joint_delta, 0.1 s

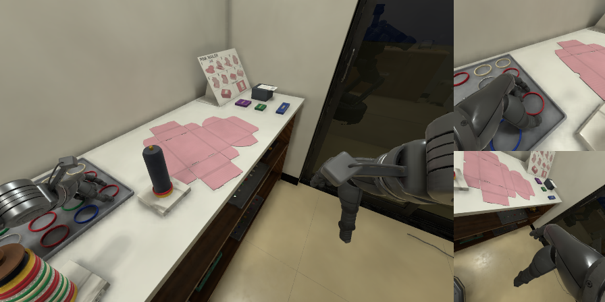R joints 98 55 -53 139 78 -108 74, 391 -194 977, 0 0 -100, 100 0 0, 96, tips 15 -12 123, 21 106 124, 4 106 125, -13 107 122, -28 104 102. L joints 71 79 -70 110 45 -47 101, 564 378 819, 38 -43 -82, -75 -66 0, 43, tips 16 -7 124, 15 -87 126, 6 -44 71, -10 -40 64, -21 -39 57. Torso joints 172. Base. Camera 177 0 1266, 80 0 -60, 0 -100 0

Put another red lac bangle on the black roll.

R500500500500500500500500 L498500499498498503501482t499495500i500505500m500500498r500499497l500499497 B500500500
